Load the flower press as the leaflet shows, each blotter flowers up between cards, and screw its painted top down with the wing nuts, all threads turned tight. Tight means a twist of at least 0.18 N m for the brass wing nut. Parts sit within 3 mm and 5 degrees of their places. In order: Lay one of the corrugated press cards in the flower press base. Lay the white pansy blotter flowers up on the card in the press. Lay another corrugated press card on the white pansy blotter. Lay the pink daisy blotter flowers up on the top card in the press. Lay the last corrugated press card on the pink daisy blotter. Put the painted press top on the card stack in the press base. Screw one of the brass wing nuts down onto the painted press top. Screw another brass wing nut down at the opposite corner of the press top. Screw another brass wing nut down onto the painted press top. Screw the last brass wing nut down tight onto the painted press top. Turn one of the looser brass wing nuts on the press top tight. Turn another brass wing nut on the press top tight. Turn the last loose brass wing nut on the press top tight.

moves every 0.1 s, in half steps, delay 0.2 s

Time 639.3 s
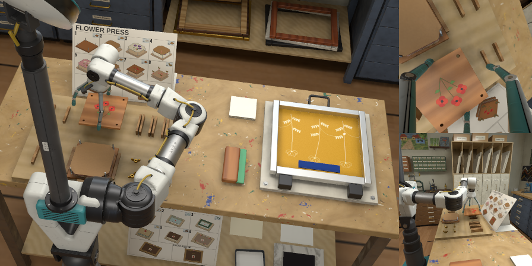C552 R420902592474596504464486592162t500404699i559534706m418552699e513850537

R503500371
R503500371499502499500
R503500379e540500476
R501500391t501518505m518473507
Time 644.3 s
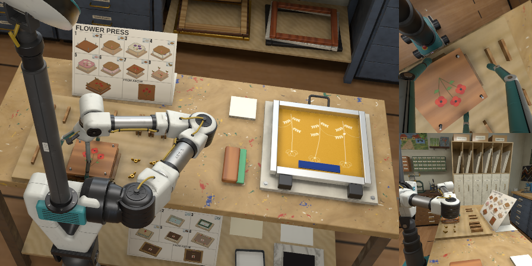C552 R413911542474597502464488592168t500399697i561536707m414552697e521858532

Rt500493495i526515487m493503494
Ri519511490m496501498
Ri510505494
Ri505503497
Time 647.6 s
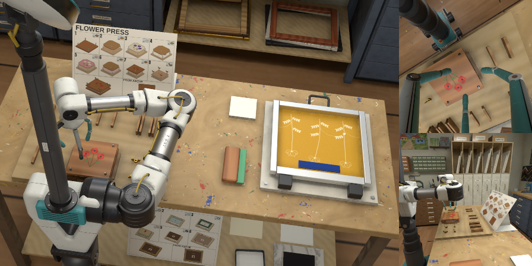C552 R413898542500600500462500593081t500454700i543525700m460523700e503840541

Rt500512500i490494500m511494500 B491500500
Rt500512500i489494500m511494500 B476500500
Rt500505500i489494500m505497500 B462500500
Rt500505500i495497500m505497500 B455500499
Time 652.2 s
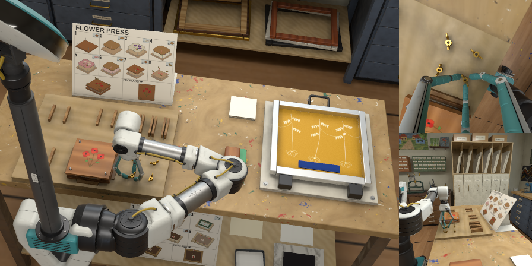C552 R462919527500600500473500404021t500483699i514508700m486508700e544858487

Rt500504500i495497500m505498500
Rt500504500i495497500m505498500
Rt500505500i500499500m501500500
Rt500505500
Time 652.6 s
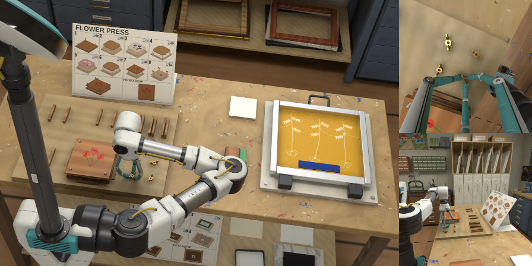C552 R463919526500600500473500404013t500487699i511507700m490506700e544858487

Rt500503499i494496498m505497498
Rt500506497i488492496m511493496
Ri489493496
hold
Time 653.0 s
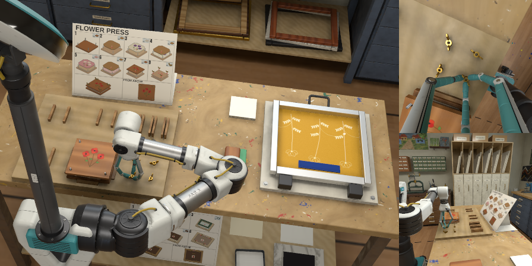C552 R463919527500600500473500404011t500489700i511507700m491505700e544858487

Rm508495497
hold
hold
R496478499
R496452499
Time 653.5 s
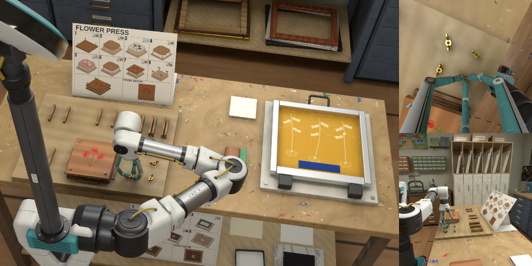C552 R463919527500600500473500404009t500488699i510506700m492505699e544858487

R494422498
R488406495500496500500
R471416490500476500500
R455436487500450500500e476458530
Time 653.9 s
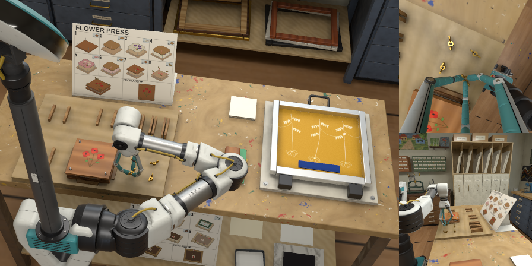C552 R462912527500600500473500404009t500488699i510506700m492504699e544855488

R444456485500412500500e475452531
R440468484500382500500e471460533
R438478482497364500500e465478536
R438488482497356500500e462496536
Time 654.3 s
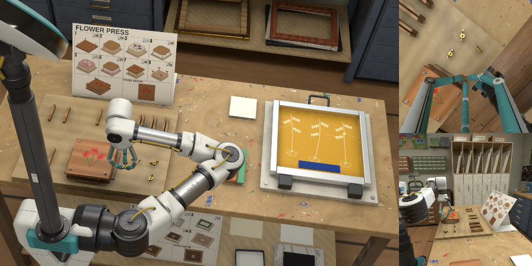C552 R456901525500600501505501400009t500488699i510506700m492504699e540847493

R441494485499352501500i490493497m509496497
R448496486500356503500
R455496487501376501500
R462498488500402500500
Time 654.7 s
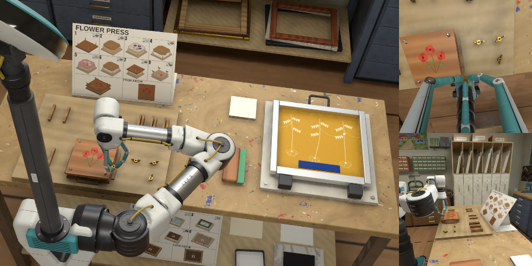C552 R446900522500600499577500436009t500488699i510506700m492505700e533845500

R473498492500438500500
hold
hold
hold
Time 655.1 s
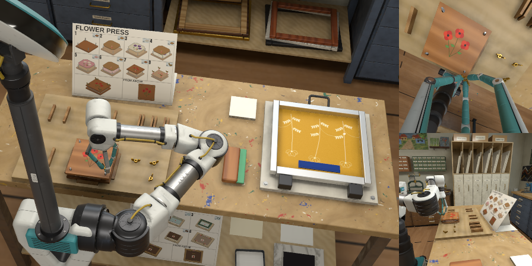C552 R440899521500600499599500485009t500488699i510506700m492505700e528847504

hold
R496504502
R493512505503500500500
R493520507
R493526505
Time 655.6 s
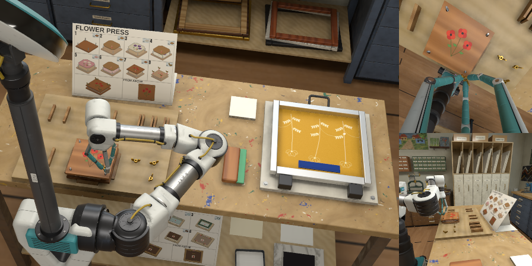C552 R440900521500600499599500486009t500488699i510506700m492505700e528847504

R496526502
R497524500
R499520499
R499518499
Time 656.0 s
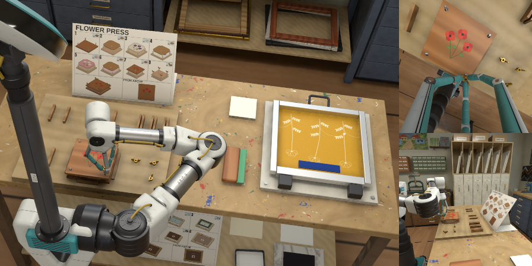C552 R439904522500600500599500486009t500488699i510506700m492505700e527850505

R499514499
R497512497
R497510497
R497508497
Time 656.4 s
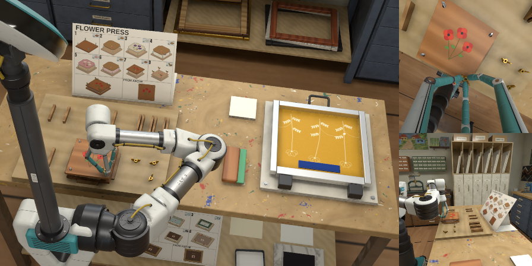C552 R439907522500600500599500486009t500488699i510506700m492505700e527852504

hold
hold
hold
Rt500503499i495496498m504498499
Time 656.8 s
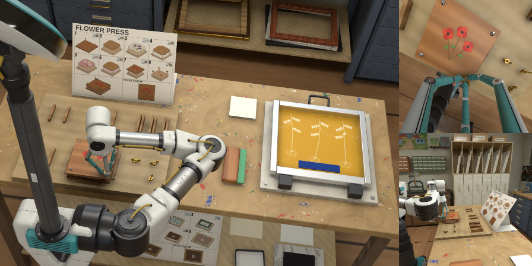C552 R439909522500600500599500486009t500488699i510506700m492505700e527853504

R499496499t500501500i499500500m500500501
R500494494t500499500i501501500m499501500
R502494489499508499500t500498500i501501500m499501500
R498494487499546499500i502501499m498501499
R494496489500590500500t500498500i502501500m497502500
R490496496501624499500t500498500i502501500e497490503
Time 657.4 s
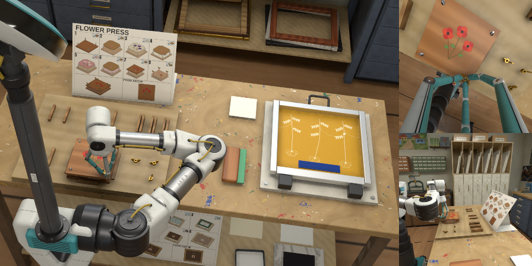C552 R440908522500600500599500485013t500486700i512507701m491505700e528853504

R487498499501640499500i502501500m497502500e496488504
R487498502500644500500t500501500e493488505
R489498503500646500500
R493498505500646500500
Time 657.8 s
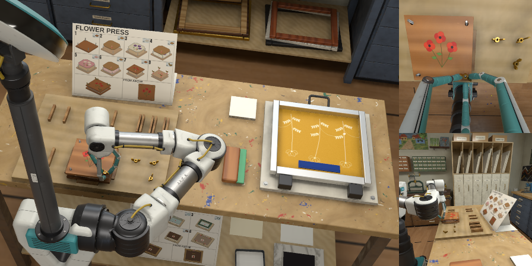C552 R439908521500600500574500432019t500484700i515508701m488507700e527851505

R495498506500646500500i498500500
R496498507500646500500
R496498507500646500500t500501499
R499498507500648500500i499500499
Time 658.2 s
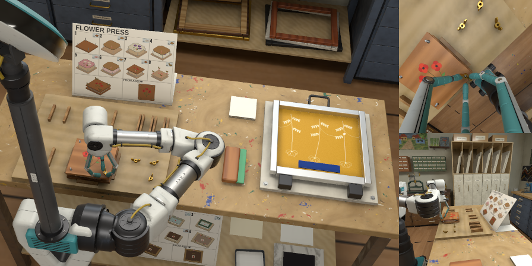C552 R437908522500600500500500400020t500484700i516509700m486508700e526850505

R499498507500648500500e505490497
R502498507500646500500
R503496505500646500500
R506498502500646500500
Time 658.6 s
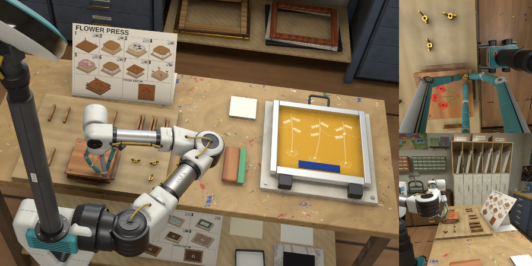C552 R437908523500600500425500433020t500484699i515509700m486508700e526850506

R507498501500646500500t500501500
R506498500500646500500
R507498498500646500500e515490489
R505498497500646500500
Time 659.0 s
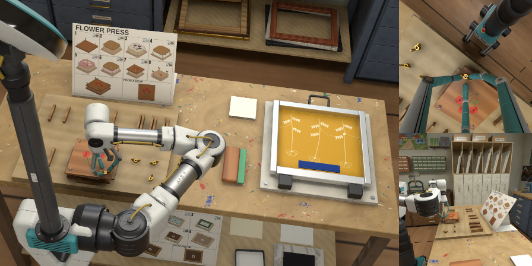C552 R438908524500600500401500510020t500485699i515509700m486508700e527848505

R507496495500646500500i498500500
R505496494500646500500
R504498493500646500500
R502498491500648500500
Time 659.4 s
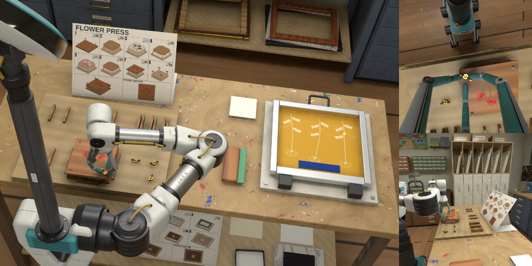C552 R440908524500600500449500586020t500485699i515509700m486508700e529846504

R501498490500648500500
R499498489500648500500e509490492
R497498489500646500500e508488494
R495498490500646500500e507488495
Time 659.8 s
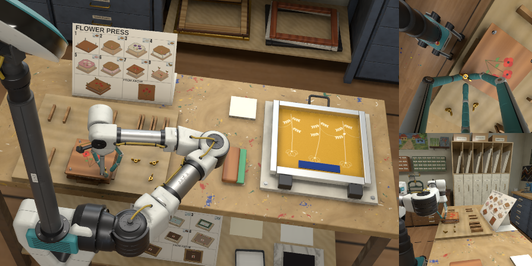C552 R441908523500600500530500595020t500485699i515509700m486508700e530846503

R494496492500632500500
R496494496500566500500
R497490500500486500500i500500499
R499480504500414500500
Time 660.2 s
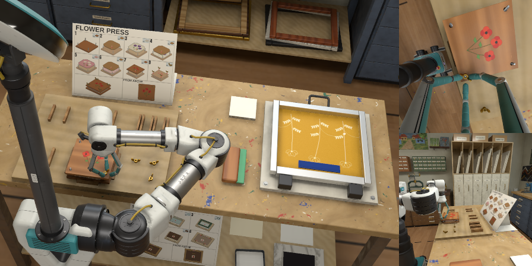C552 R441908521500600500589500546019t500485699i514509700m486508700e530844503

R500472506500372500500i501500500
R499470507500352500500i500500501
R498476509500346500500t500499500
R495484506500344500500i499499500
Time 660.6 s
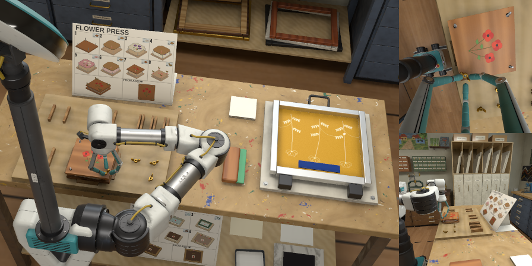C552 R441906522499600500568500573019t500485699i514509699m486508700e530844503

R492492503500344500500e499508501
R492496500500344500500e499508501
R492498500500344500500
R493498499500344500500
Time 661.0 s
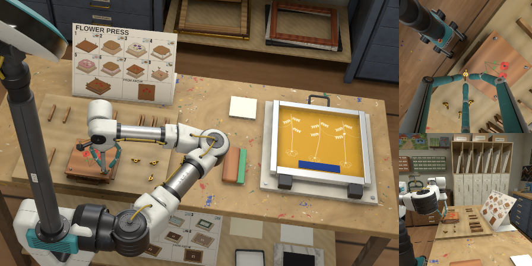C552 R441903523499600500487500599019t500484699i514508700m486508700e529844504

R493498499500344500500
R494498498500344500500e499508501
R494498498501344499500e504482498
R496498496501344499500
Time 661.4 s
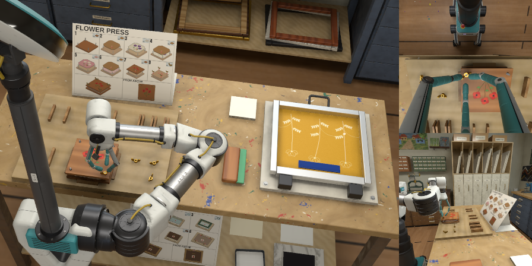C552 R440903524499600499409500543019t500484699i514508700m486508700e527847505

R497498497500344500500e503488497
R497500497500344500500
R497498500500344500500
R494498500500344500500
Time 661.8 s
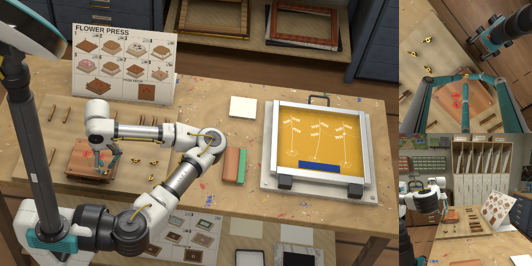C552 R439903523500600500406500467019t500484699i514508700m486508700e527844505

R494498500500344500500e500512500
R494498500500344500500e505484497
R493498499500344500500
R491496498500344500500e500488500
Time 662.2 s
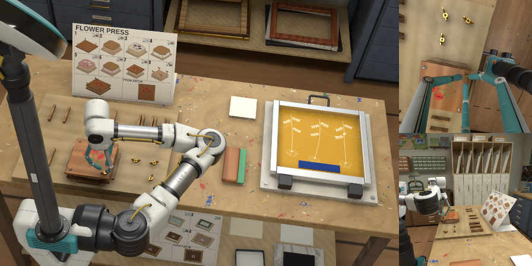C552 R439903524500600500467500406019t500484699i514508700m486508700e526846505

R490500496500344500500e500504500
R490504496500344500500e503512500
R493512493500354500500e501520499
R494522495500400500500
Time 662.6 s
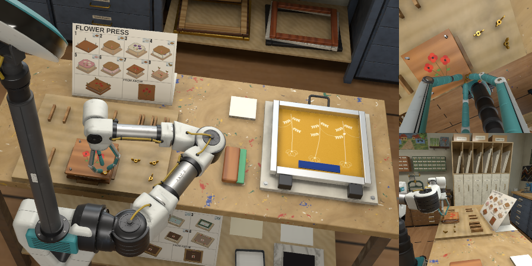C552 R438903524501600500561500421019t500484699i514508700m486508700e526844506

R496530496500452500500
R497526497
hold
hold
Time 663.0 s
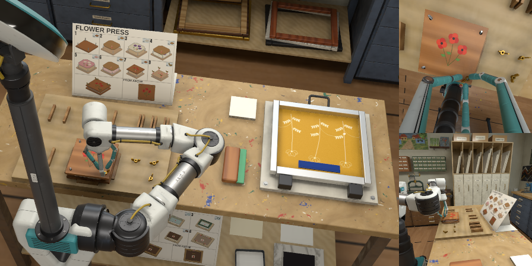C552 R437906523501600500593499463019t500484699i514508700m486508700e525847506

hold
hold
R500498500500548500500
R500498503500596500500
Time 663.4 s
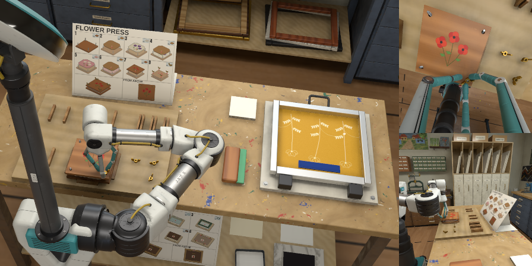C552 R437908523500600500593500463019t500484699i514508700m486508700e526848506

R503498505500634500500
R504498504500646500500
R506498502500650500500e509490492
R507498501501650499500i498502499m501498499
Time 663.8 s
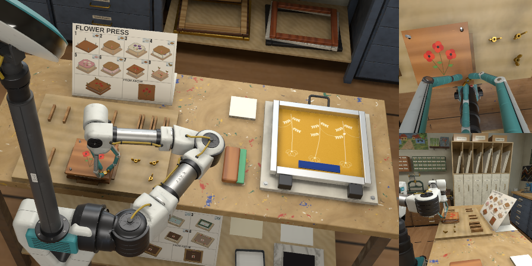C552 R438908524500600500563500422020t500484699i515506700m486509700e526848505

R508498500501652499500
R508498497500652500500m501497499
R507498495500652500500i498503500m501497500
R507496493500652500500
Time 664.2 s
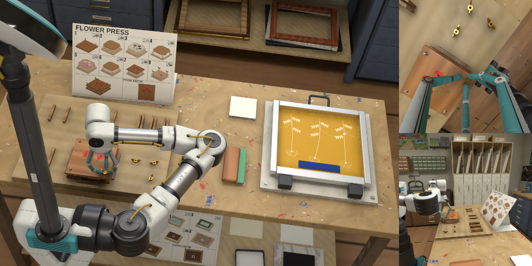C552 R439908524500600500482500402019t500484699i514507699m486509699e527847505

R502496491500650500500e514488491
R501498490500650500500m501497499
R499498489500650500500m501497499
R499498489499652499500
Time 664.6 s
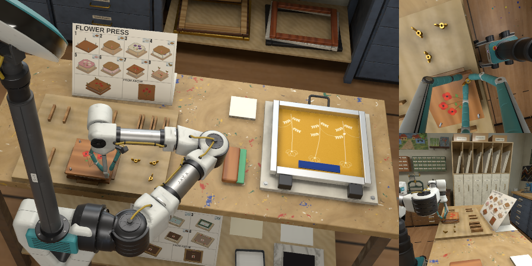C552 R441908523500600500414500450019t500484699i514508699m486508700e529846503

R497498489499652499500
R495498490500652500500
R492498491500652500500i498502500e507488495
R491498492500652500500
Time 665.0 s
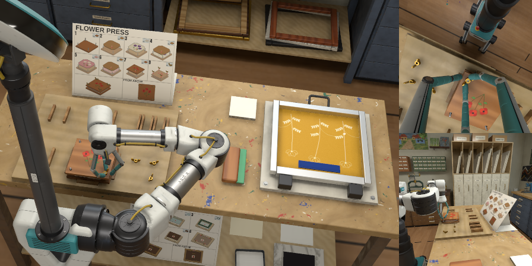C552 R441908522500600499406500533019t500484699i514508699m486508699e530845503

R490498494500652500500
R490498494500650500500m502499500
R490498496500650500500
R489498498500652500500
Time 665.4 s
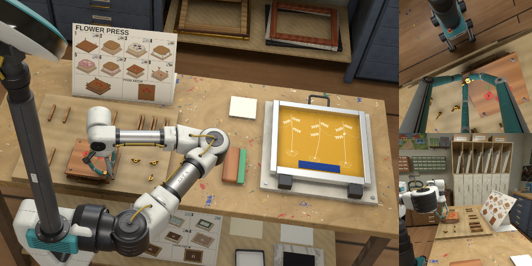C552 R440908521500600500464500593019t500484699i514508699m486507699e529843503

R489498501500652500500e496488502
R489498503500652500500e496486502
R490498505500650500500
R493498505500638500500m501499499
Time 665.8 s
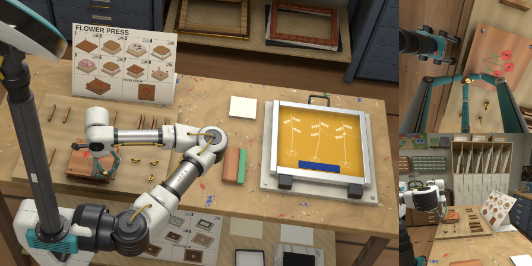C552 R438908521500600500556500583019t500484699i514508700m487507700e528841504

R496494502500568500500
R500490497500488500500
R502480494500418500500
R504470493500380500500
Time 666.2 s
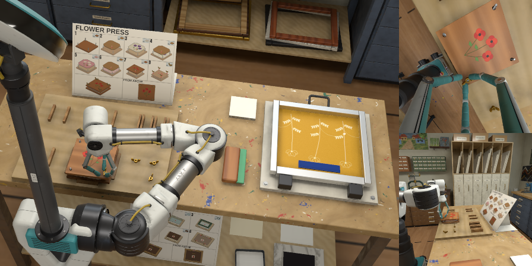C552 R437908522500600500588500547018t500484699i513508700m487507699e527840505

R505470494500364500500m500501500
R505476494500358500500i500499500m499501500e509496492
R505486497500356500500i501498500
R504492498500356500500
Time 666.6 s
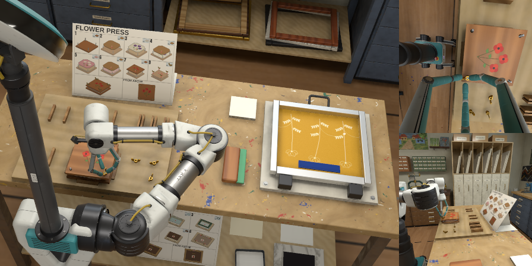C552 R438904521499600500545500589018t500484699i512510699m487507699e528839504

R503496500500356500500i501499500
R501498501500356500500
R500498503500356500500
R500498503500356500500
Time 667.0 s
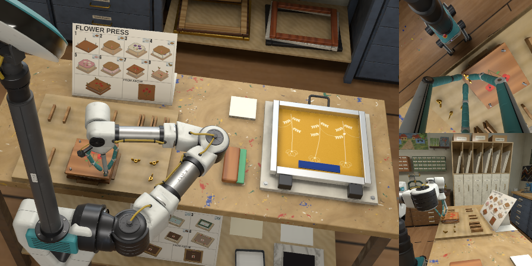C552 R440903521499600500465500594018t500484699i513508699m486508699e529840503

R500498503500356500500e501512499
R499498501500356500500
R497498500500356500500
R497498500500356500500
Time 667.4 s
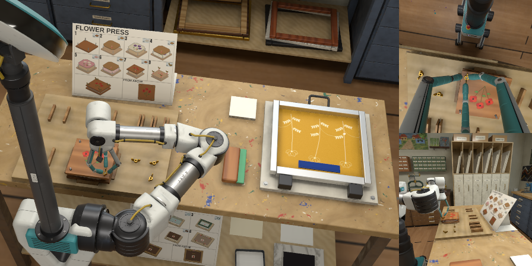C552 R440903521500600499408500538019t500484699i513508699m486508699e529843504

R497498500501356499500
R497498500501356501500
R499498499500356500500e504510498
R500498497500356500500e511490494
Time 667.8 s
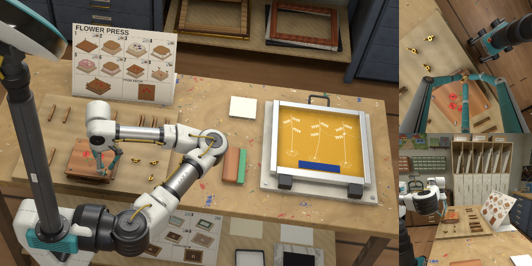C552 R440903522500600499409500458019t500484699i513508699m486508699e528845504

R501498499501356499500e508474494
R500498500500356500500
R500498500500356500500
R500498503500356500500
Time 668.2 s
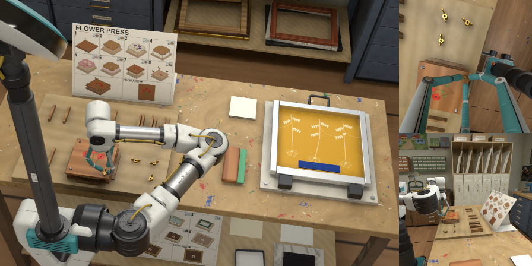C552 R440903522501600500469500405019t500484699i513508699m486508699e528845504

R502498504501356501500e508512494
R502500504500356500500
R499504504500356500500
R496510504500366500500
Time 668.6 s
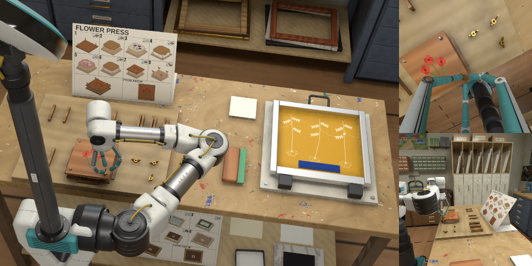C552 R441903523500600500557500418019t500484699i513508699m486508699e529845504

R495522503500408500500
R497530500500456500500
R499526499
hold
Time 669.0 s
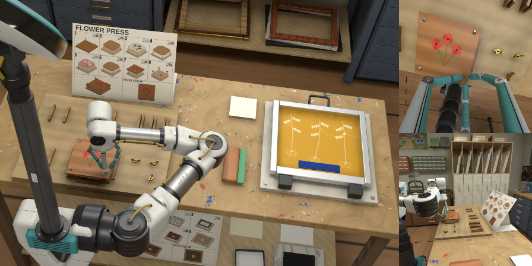C552 R441905524500600500592500462019t500484699i513508699m486508699e528848504

hold
R497500497
hold
hold
R498498496500550500500
